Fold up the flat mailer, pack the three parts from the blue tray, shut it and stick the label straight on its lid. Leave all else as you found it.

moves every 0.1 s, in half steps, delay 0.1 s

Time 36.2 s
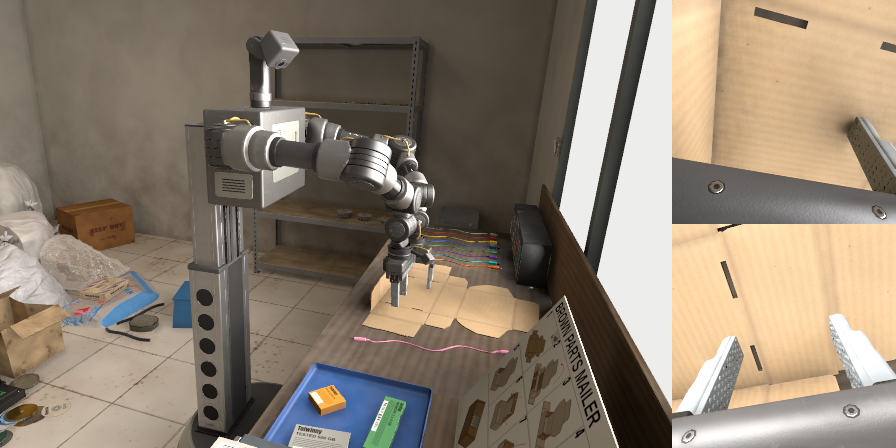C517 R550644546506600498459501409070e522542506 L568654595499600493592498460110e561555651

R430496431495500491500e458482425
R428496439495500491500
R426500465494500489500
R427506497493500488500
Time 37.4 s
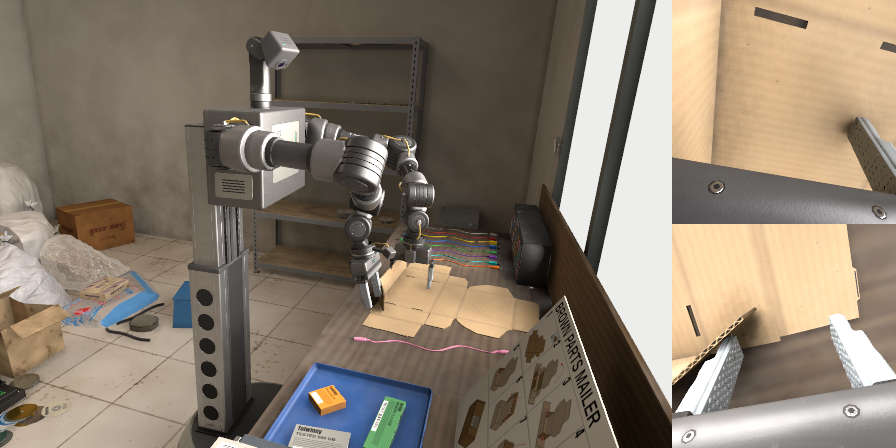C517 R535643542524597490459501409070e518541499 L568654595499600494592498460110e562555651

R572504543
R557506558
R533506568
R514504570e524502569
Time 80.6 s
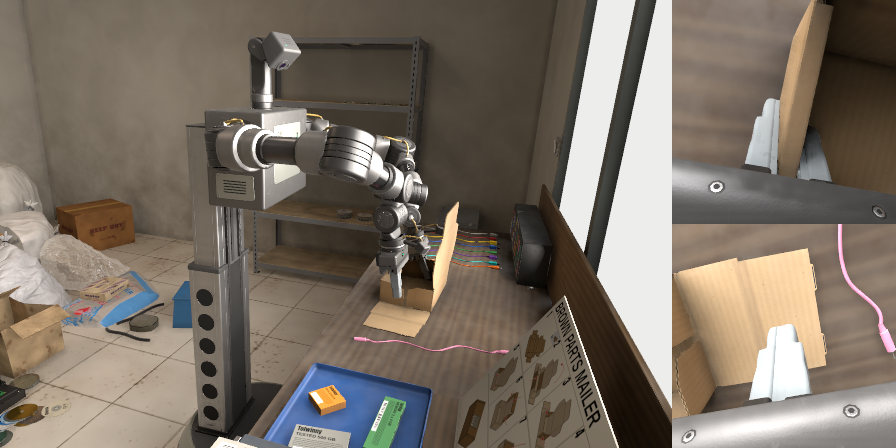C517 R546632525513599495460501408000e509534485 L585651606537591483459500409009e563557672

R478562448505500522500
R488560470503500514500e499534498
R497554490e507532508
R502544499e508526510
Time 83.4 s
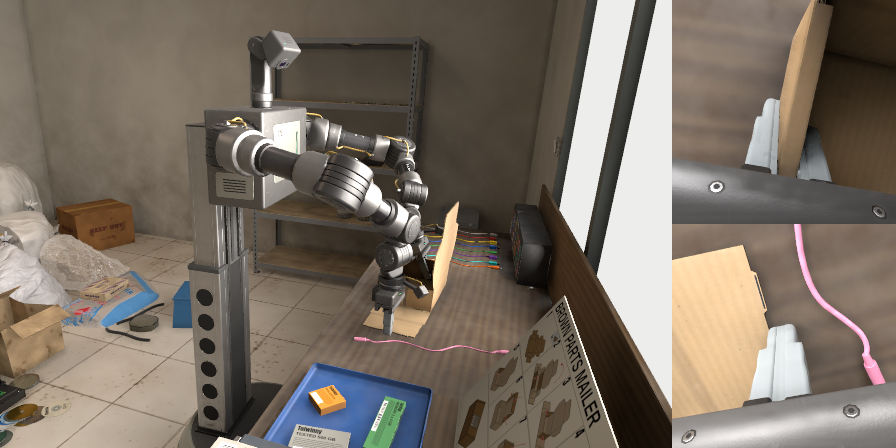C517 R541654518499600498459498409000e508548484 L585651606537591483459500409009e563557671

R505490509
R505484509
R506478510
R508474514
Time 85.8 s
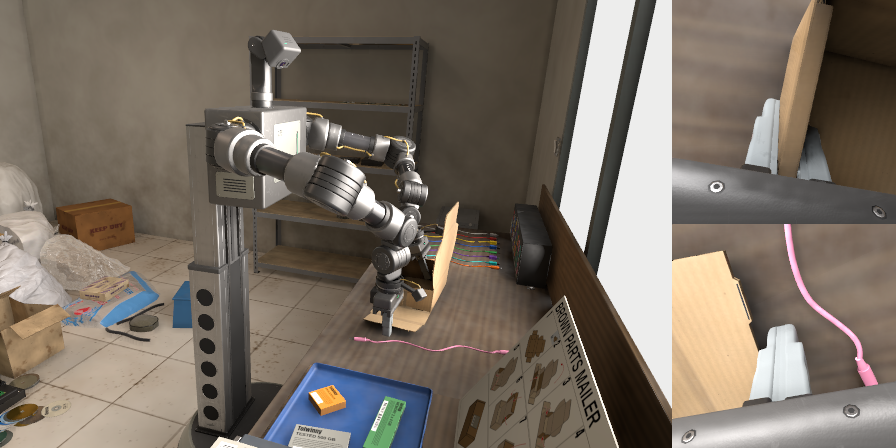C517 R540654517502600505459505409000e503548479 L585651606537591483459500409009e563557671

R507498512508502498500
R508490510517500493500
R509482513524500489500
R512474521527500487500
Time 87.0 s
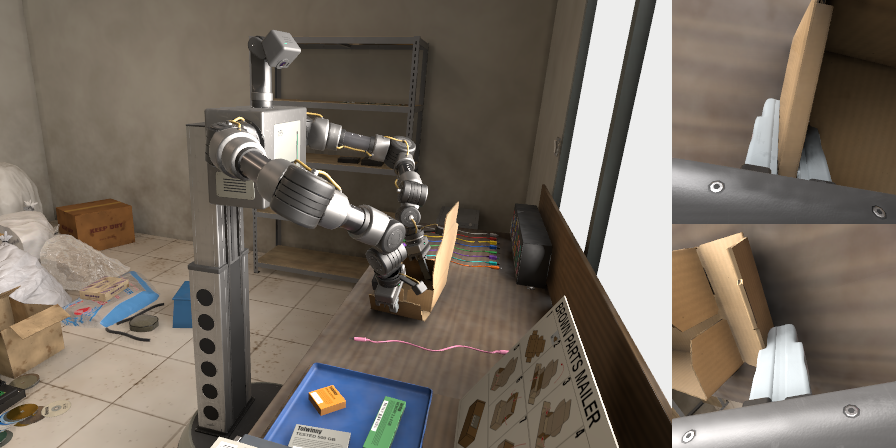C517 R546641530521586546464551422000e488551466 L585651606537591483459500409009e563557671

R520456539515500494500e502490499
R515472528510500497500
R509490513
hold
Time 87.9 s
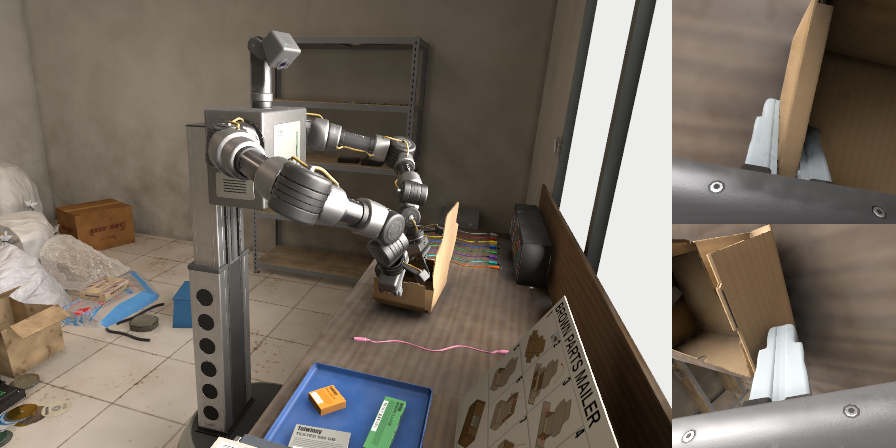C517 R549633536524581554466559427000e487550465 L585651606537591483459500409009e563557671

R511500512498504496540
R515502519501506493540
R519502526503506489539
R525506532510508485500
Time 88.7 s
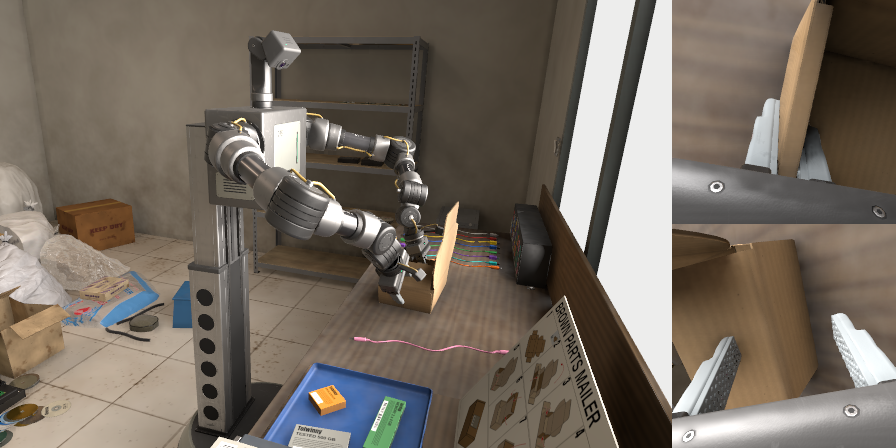C517 R555634545541571557471570435074e486558466 L585651606537591484459500409009e563557671

R527516536502512487500
R516514521
hold
hold
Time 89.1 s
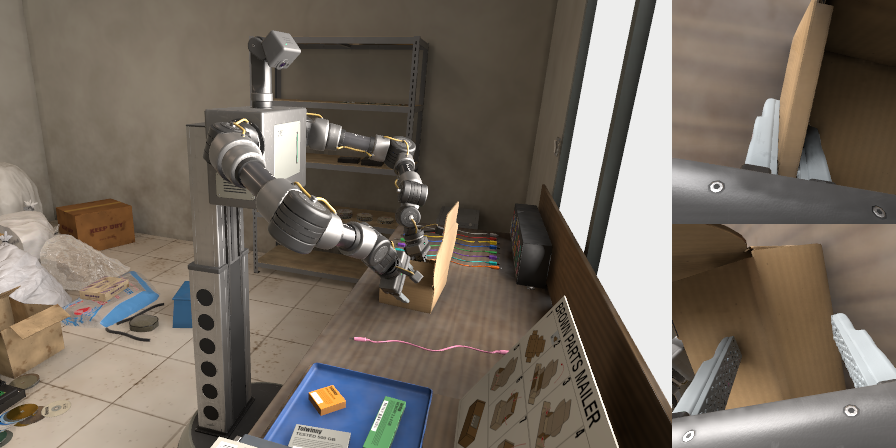C517 R559636551551565556472574439073e487565469 L585651606537591484459500409009e563557671

R506502503500500500500
hold
R504502503
R505502504500502500469
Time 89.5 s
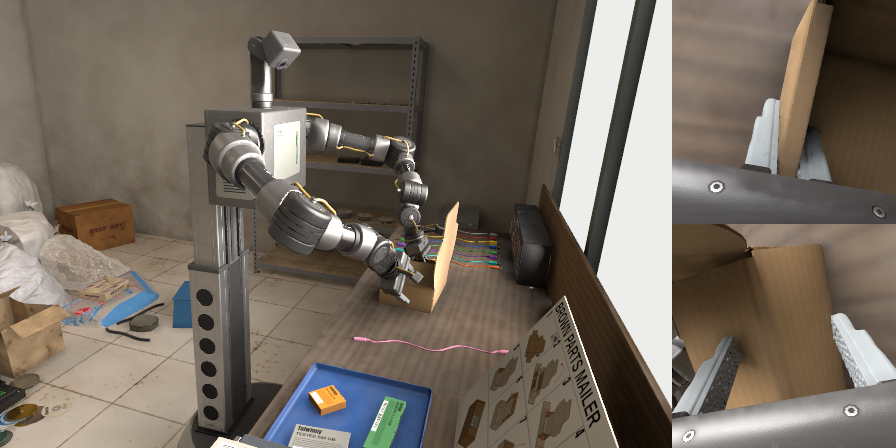C517 R559636551551565556473575439073e487565469 L585651606538591484460500408009e563557671

R508506510499504498500e508502507
R511510517496504497500
R514510522489506497500
R512510518484508500500
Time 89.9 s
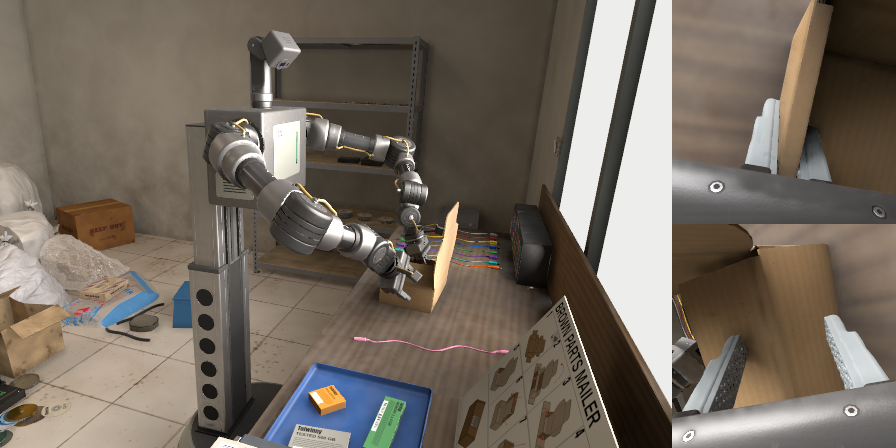C517 R560636553554564555473575440056e488566470 L585651606537591484460500408009e563557671

R509508511477508504500
R506506506472506507500
R504510507468504508500
R504514507466504509500
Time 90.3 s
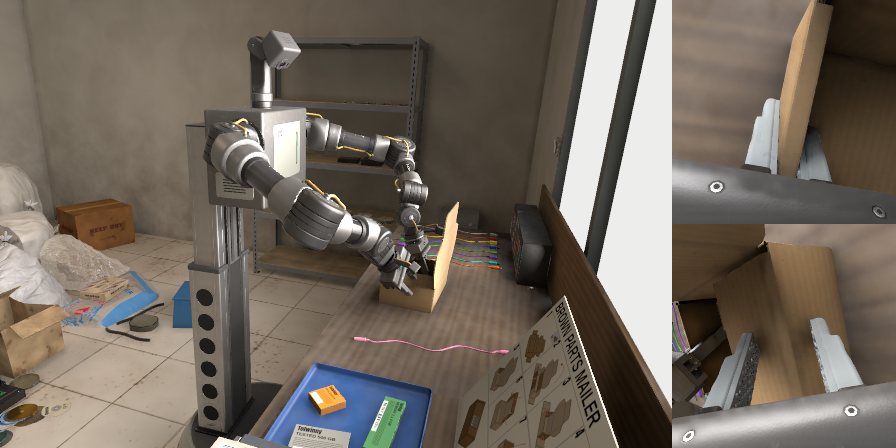C517 R562637556556571543469565431042e495564474 L585651606538591484460500408009e563557671

R505518504462502510500
R505520504460502511500
R505522504461502512497e573466586
R504524503461502512500
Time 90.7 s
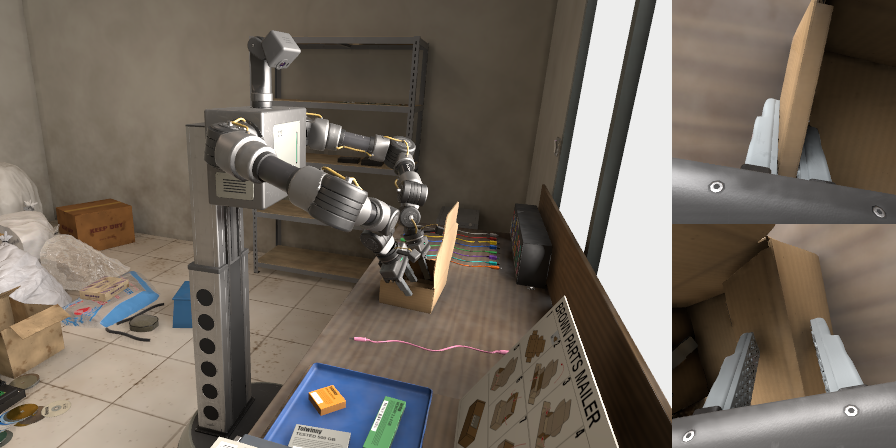C517 R562639557552583522464544418042e507558485 L585651606538591484460500409009e563557671

R505528502461502512509
R506532503464502513500
R505534502467500514500
R504536500473500513500
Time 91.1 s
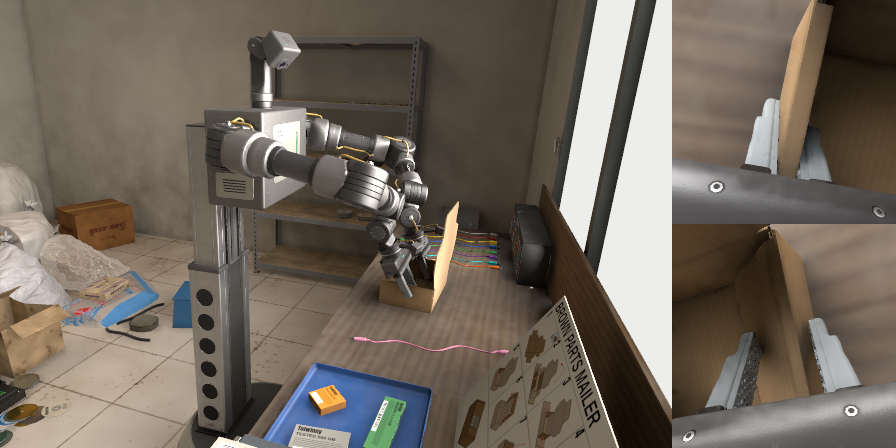C517 R562643557545589498460518410040e520553504 L585651606537591484460500409009e563557671

R504534498480500509500
R504530498487500505500
hold
R502510499
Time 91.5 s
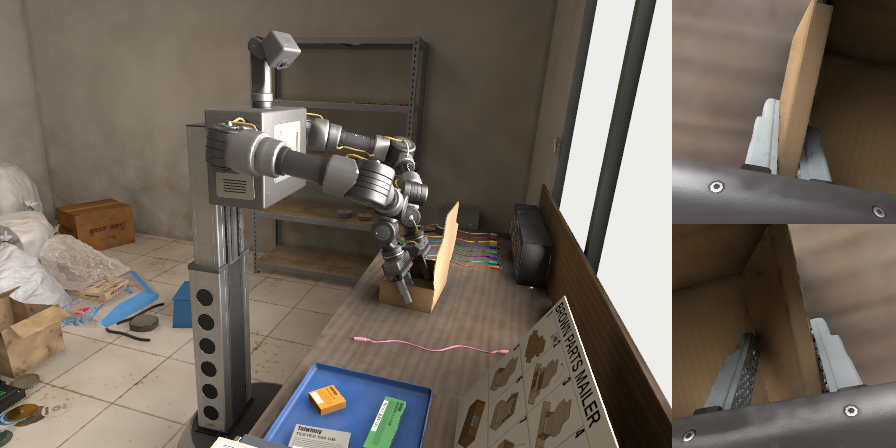C517 R562648557539591483459501409042e524555517 L585651606537591484460500409009e563557671

hold
hold
hold
R501502490500500504490
R500502484501500506490
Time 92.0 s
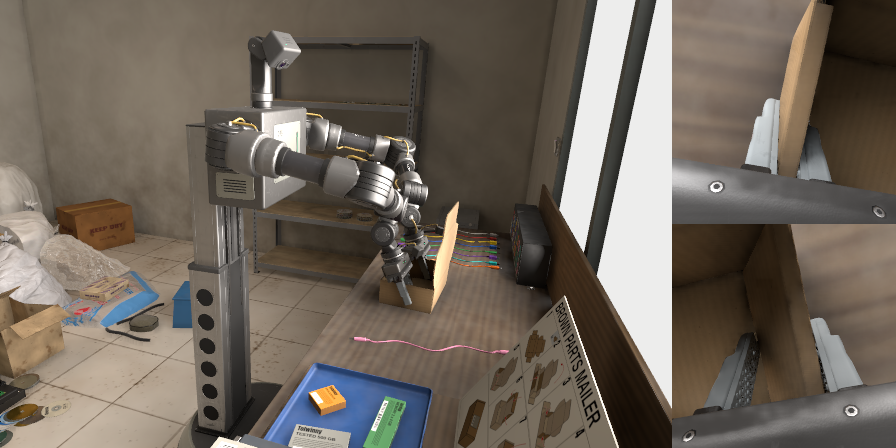C517 R562649557539590483459501409042e524556518 L585651606537591484460500409009e563557671

R500502479502500504465
R498500480
R498500485498500501500
hold
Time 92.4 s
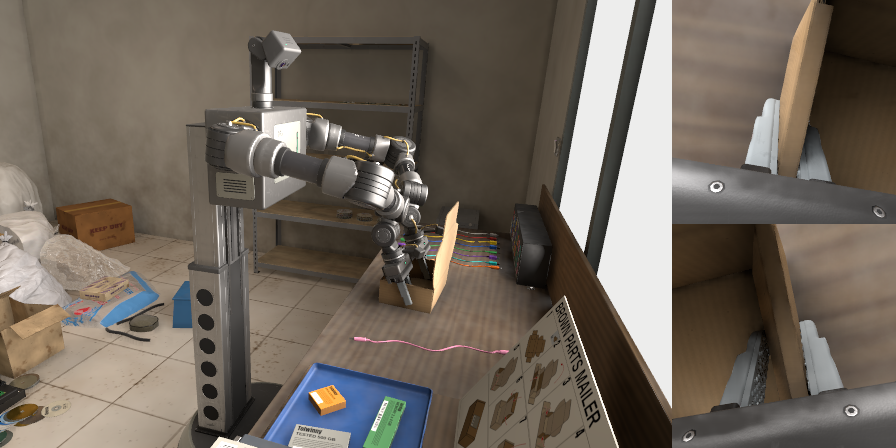C517 R561649555538592486460502409023e523555514 L585651606537591483459500409009e563557671

hold
R504504500
hold
R504504500500500500497
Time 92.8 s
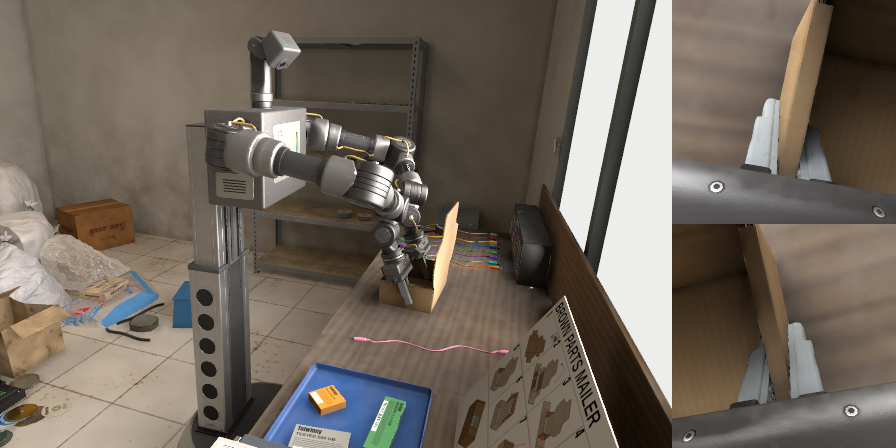C517 R561649554537592484459500409009e523555513 L585651606537591484459500409009e563557671

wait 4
R505514502
R505522502
R505532502
R504536500500500500504
R504536500
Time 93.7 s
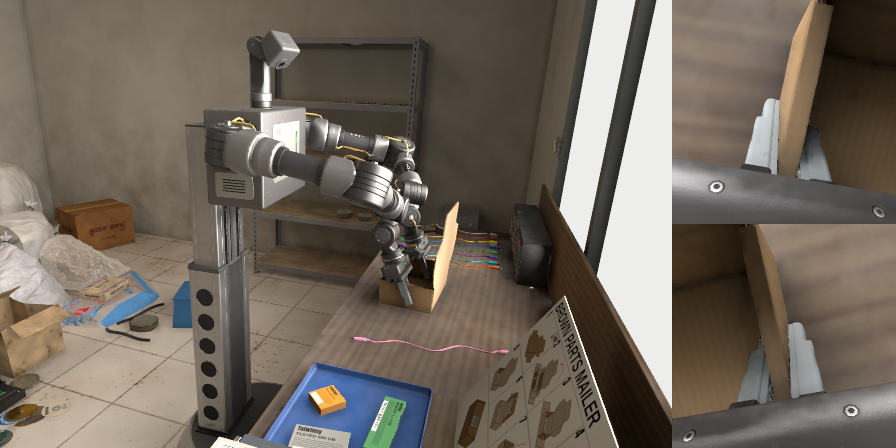C517 R561649554537591483460500409010e523556514 L585651606537591484459500409009e563557671

hold
hold
hold
hold
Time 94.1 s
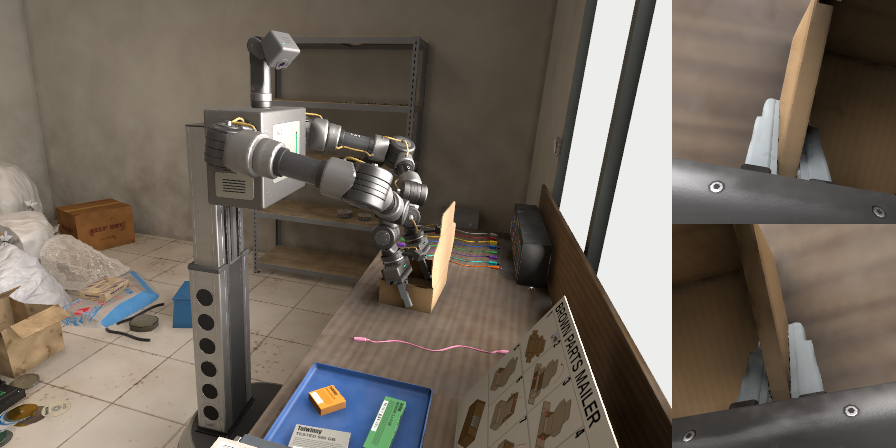C517 R561651554537592483460500409009e523557514 L585651606537591484460500409009e563557671

hold
R503514501 L502514499497500495500
R502506499500500500500 L502506499500500500500
R502504499500498500500 L497504499499498498500
R501504497500494500500 L491502500498494496500
R500504496500490500500 L480502502497488495500
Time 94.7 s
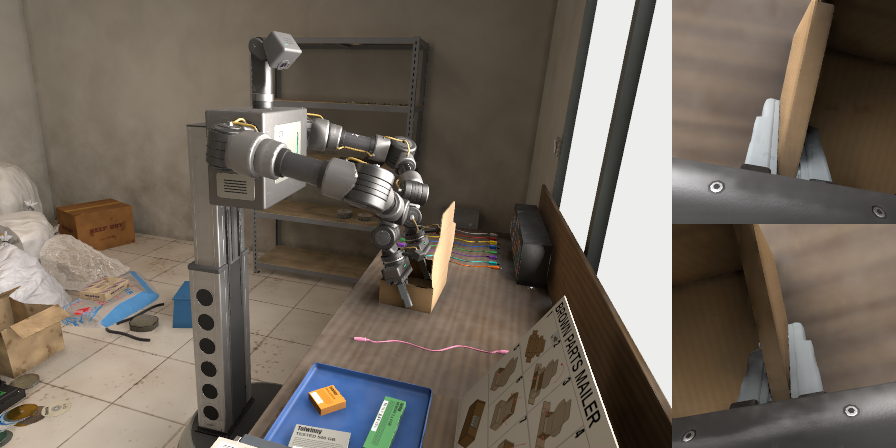C517 R561651554537592483460499408009e523556514 L585651606535592485460500408009e563557671

R497504490500486500500 L470502500497484495500
R497504490500484500500e495490482 L466502500498484496500
R497504490501484502500 L468502500498484496500
R497504495500488500500 L475502500498488496500
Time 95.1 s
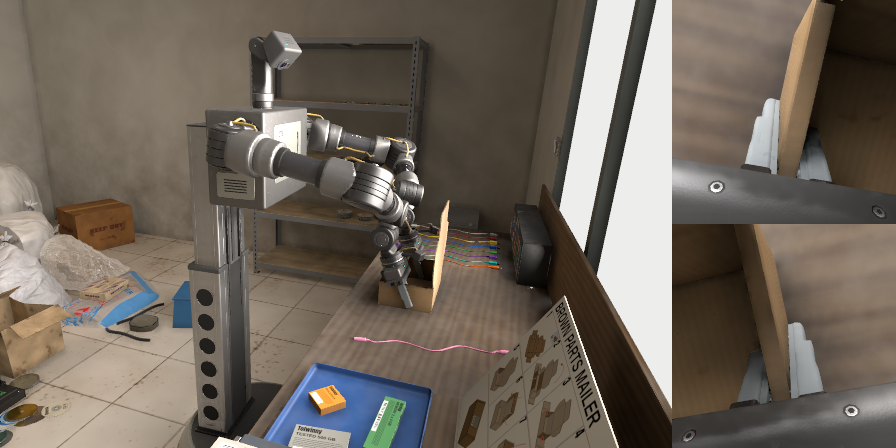C517 R561651552538591487469500405009e522555510 L579651607537592488469500405009e563558669

R498504496500492500500 L481502499498492496500
R500504500 L489502501498494496500
R500504500501498502500
hold
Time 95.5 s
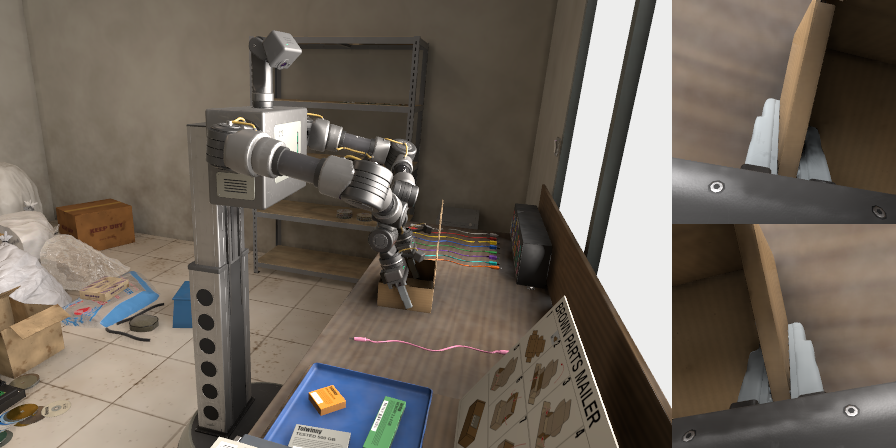C517 R560651552539591490475500403009e521554508 L575651607538592491476500403009e562559667

hold
R500500500500500500500 L500500500500500500500
hold
hold
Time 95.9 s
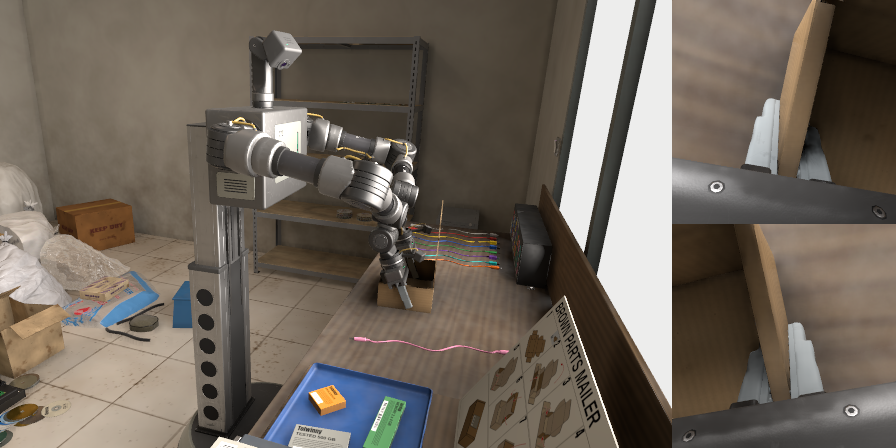C517 R560651552539592490475500403009e521554507 L575651607537592491476500403009e562559667

hold
hold
R500500500500500500540 L500500500500500500526
R500500500500500500540
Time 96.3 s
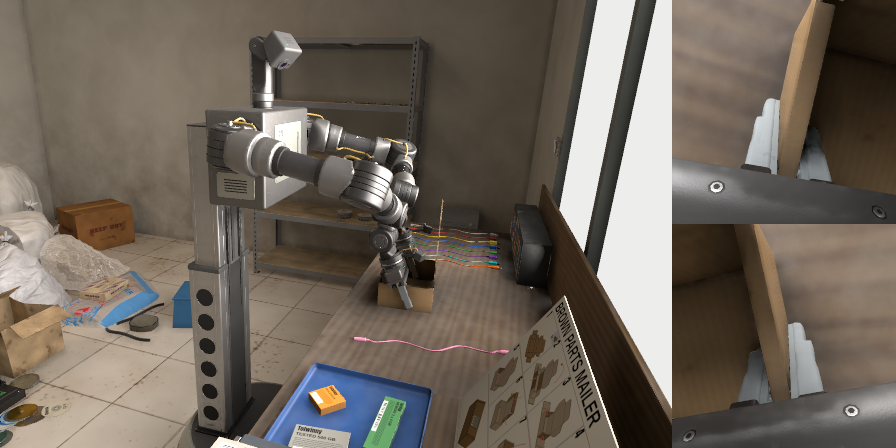C517 R560651552539591490476500403009e521554507 L575651607537592491476500403009e562559667

R500500500500500500540
R500502500500500500540
R500502500500500500536
hold
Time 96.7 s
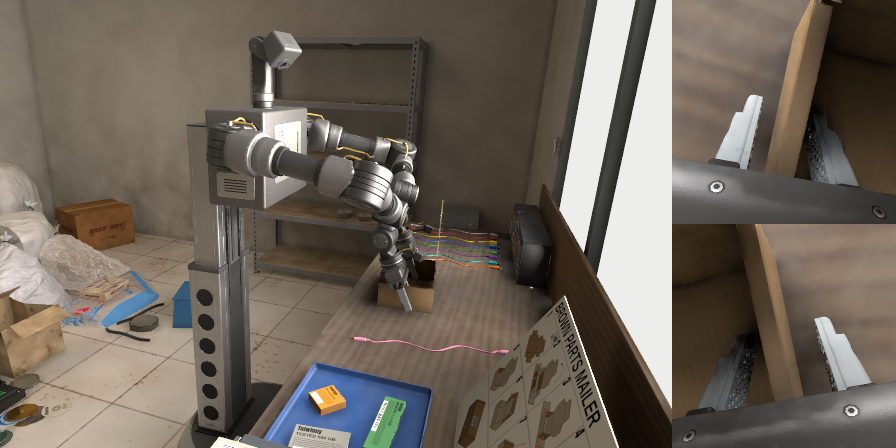C517 R560651552539591490476500403051e521554507 L575651607537592491476500403035e562559667

hold
hold
R497496499 L498498501501500497500
R491484500498500501500 L493484499499500494500
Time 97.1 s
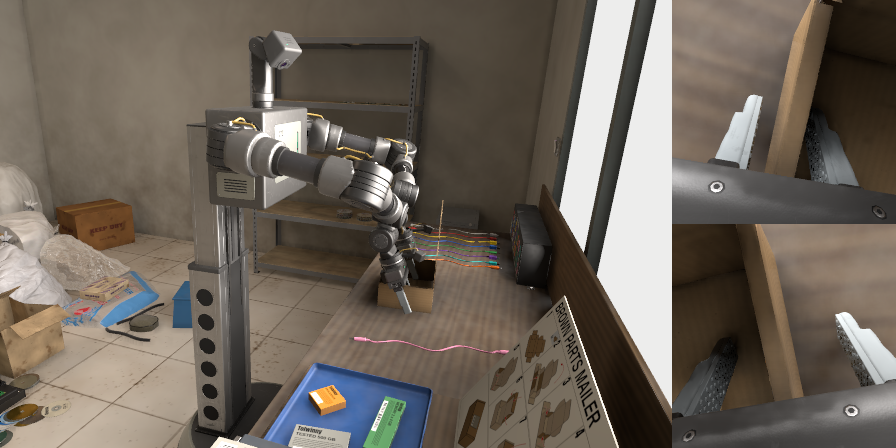C517 R560651552539592490476500403079e521554507 L575651607537592491476500403035e562559667

R483466502 L485466502
R474442507 L475442505
R468426508 L467426507e511430487
R465418508e507430505 L464418509e510404476
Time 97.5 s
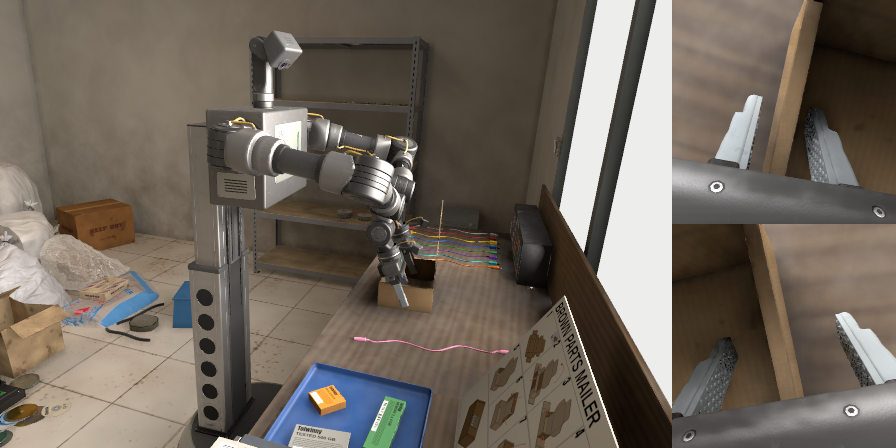C517 R557644552539592490476499403079e522550507 L572645608539591490476500403035e563555667

R464422497e503414505 L469420515503502501500e505398481
R465432469e489418481 L479426528504512503500e501402511
R465446441 L487434543506522503500e496408539
R468462417 L497444557507528505500e492426573
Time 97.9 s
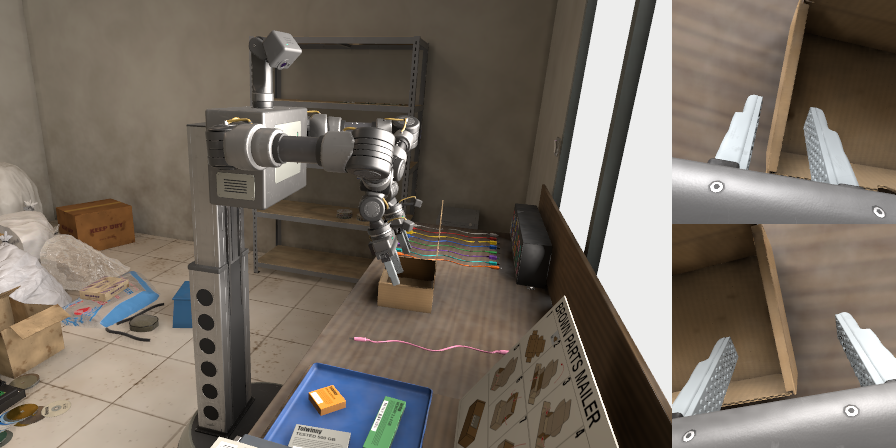C517 R550628551539591490476500403079e522534506 L566628611539592489472501404035e564535665

R470472405 L504446562508532507500
R467482399500494504500 L512450559510534506500
R465486400499488507500 L517450552510536506500
R461492400498480513500 L520458539508536507500
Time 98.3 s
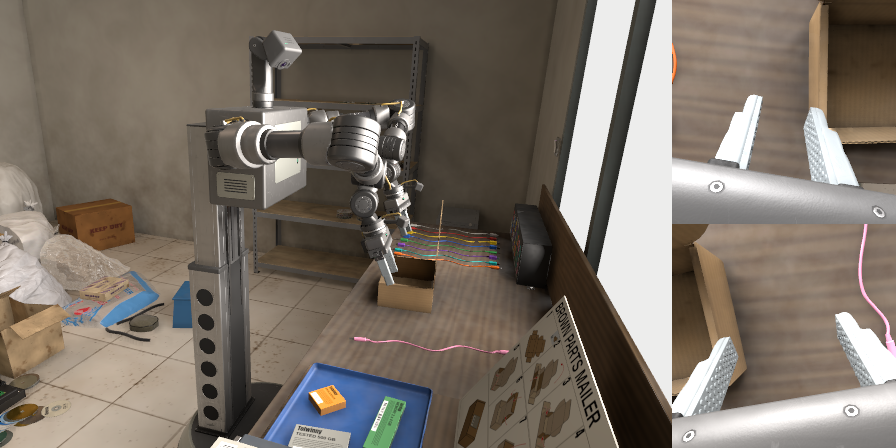C517 R543621532538592490477499403079e510528486 L567617623533593487452505413035e562522682

R461498400499476514500 L522464527508536507500
R460500399499474514500 L524472519510536506500
R460500399499474514500 L526476513510536506500
R458500400497474515500 L526478511510534506500
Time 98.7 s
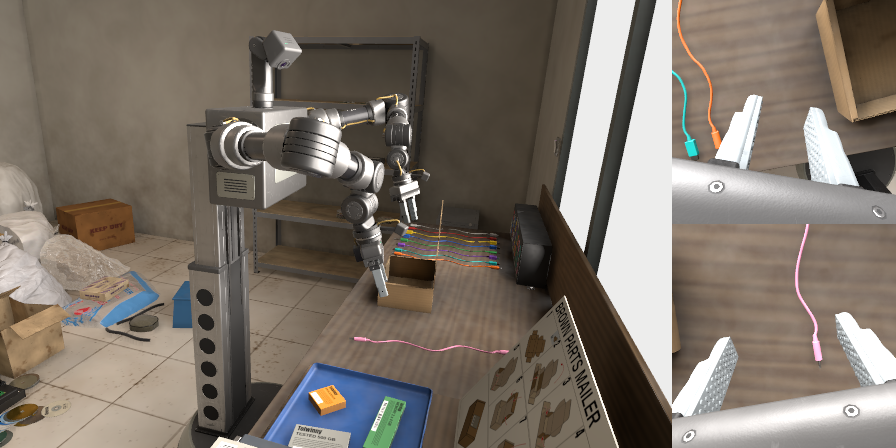C517 R535620512531595495493497400079e488529466 L571609630525596485430507429035e558518695

R459502401497474515500 L528476510509534504500
R458500400497474515500 L530476509507536505500
R459500401499476514500 L531476506508536507500e495478496
R458500400499474514500 L532478505510536506500
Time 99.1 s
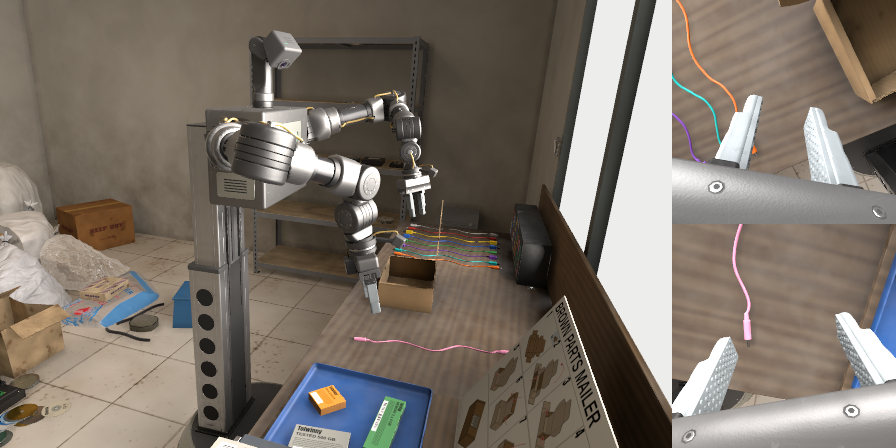C517 R526621491521598499512496401079e469530455 L577604632518597486414508449035e557515698

R458502400497474515500 L532478505509536504500
R459502397497474515500 L532478505509536504500
R460504403496474514500e463496491 L533476507510534506500
R462514414498478513500e477500495 L533476507510534506500
